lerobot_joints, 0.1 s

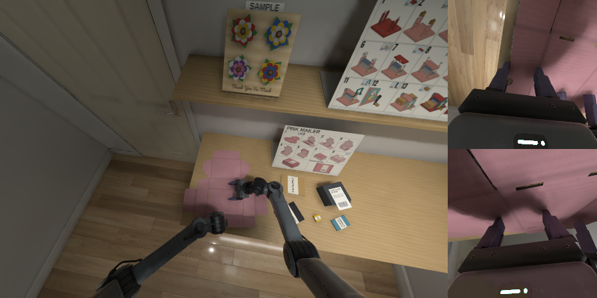R joints 9 2 -3 56 -62 -40 -33, 404 -44 21, 2 65 -76, -100 3 0, 80. L joints -2 17 -54 94 -25 -76 -12, 238 27 32, 5 0 -100, 100 -3 5, 52. Torso joints 732. Base. Head 0 63. Camera 223 0 945, 45 0 -89, 0 -100 0
{"right_j1.pos": 9.4, "right_j2.pos": 1.7, "right_j3.pos": -3.2, "right_j4.pos": 55.9, "right_j5.pos": -62.0, "right_j6.pos": -40.3, "right_j7.pos": -33.2, "right_grip.pos": 85, "left_j1.pos": -1.5, "left_j2.pos": 16.8, "left_j3.pos": -54.3, "left_j4.pos": 93.6, "left_j5.pos": -24.8, "left_j6.pos": -75.9, "left_j7.pos": -12.0, "left_grip.pos": 55, "t1.pos": 731.6, "forward.pos": 0.0, "left.pos": 0.0, "turn_left.pos": 0.0, "pan.pos": 0.1, "tilt.pos": 63.1}

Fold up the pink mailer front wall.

{"right_j1.pos": 9.3, "right_j2.pos": 1.6, "right_j3.pos": -4.1, "right_j4.pos": 54.7, "right_j5.pos": -60.3, "right_j6.pos": -40.1, "right_j7.pos": -34.7, "right_grip.pos": 85, "left_j1.pos": -1.4, "left_j2.pos": 17.0, "left_j3.pos": -53.7, "left_j4.pos": 94.8, "left_j5.pos": -24.9, "left_j6.pos": -76.5, "left_j7.pos": -12.0, "left_grip.pos": 53, "t1.pos": 730.7, "forward.pos": -0.1, "left.pos": -0.2, "turn_left.pos": 0.0, "pan.pos": 0.0, "tilt.pos": 63.1}
